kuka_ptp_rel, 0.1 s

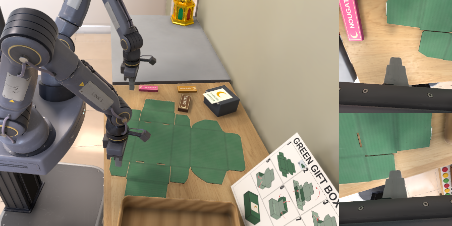R joints -8 29 -3 123 -36 36 37, 367 -184 77, -1 -3 -100, -1 -100 3, 0. L joints 27 25 29 128 -53 44 42, 345 237 83, 0 3 -100, -2 -100 -3, 0. Torso joints 469. Base. Camera 507 -795 842, 1 76 -65, 99 6 9

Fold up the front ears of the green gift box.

R: PTP_REL {A1 0.09, A2 1.82, A3 -1.56, A4 0.47, A5 -1.76, A6 -2.52, A7 0.98}
L: PTP_REL {A1 -2.47, A2 3.41, A3 -1.54, A4 -0.98, A5 -2.77, A6 -0.86, A7 3.86}
L: GRIP(0.2)
